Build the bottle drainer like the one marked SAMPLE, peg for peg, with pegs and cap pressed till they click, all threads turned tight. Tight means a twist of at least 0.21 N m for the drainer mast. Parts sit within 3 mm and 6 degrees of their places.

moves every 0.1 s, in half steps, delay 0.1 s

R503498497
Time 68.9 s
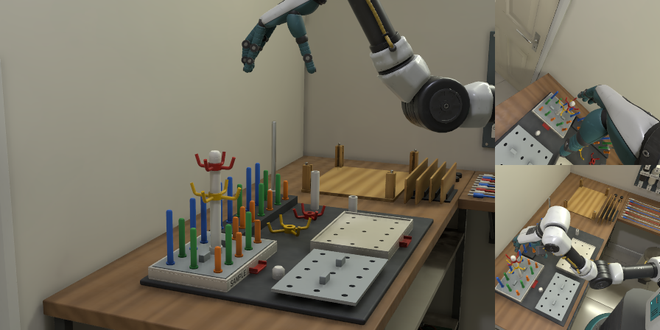C512 R518519588500600500403500524096t515488623i521606624m504606625r487607622l472604602e587534574

R503492497
R503478497e501480501
R503460497e504462501
R504444496e507446501
R504442496e506444503
R503454497e504454501
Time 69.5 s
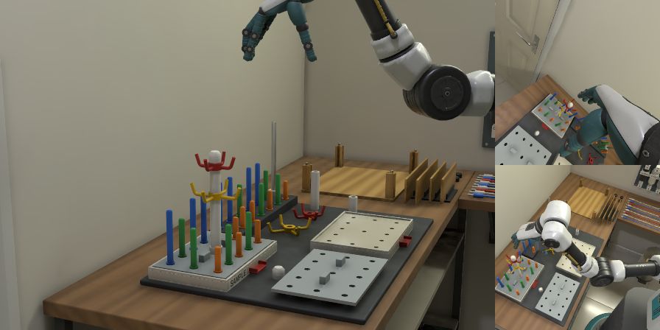C512 R518511588500600500403500524096t515488623i521606624m504606625r487607622l472604602e588524574

R501460499e504458501
R499456499e506456500
R500450497e504450501
R501456496e503458500
R501464496e503464500
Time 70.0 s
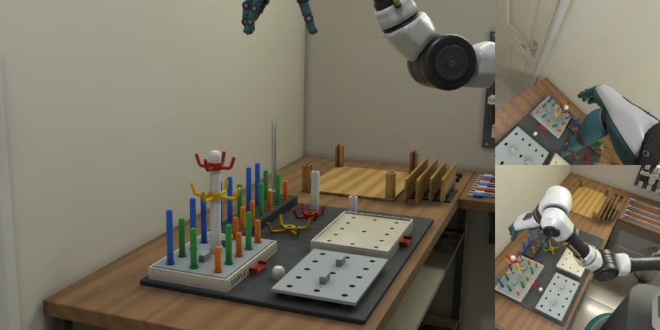C512 R518501588500600500403500524096t515488623i521606624m504606625r487607622l472604602e589514574

R500464497e503464500
R501468499e501468499
R503478497
hold
R501500496
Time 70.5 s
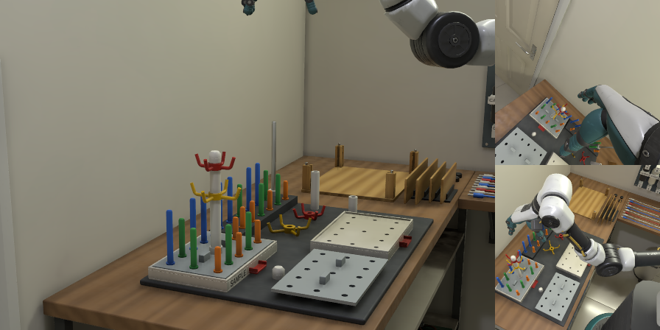C512 R518493588500600500403500524096t515488623i521606624m504606625r487607622l472604602e589506574

hold
hold
hold
B499501502
B492504511
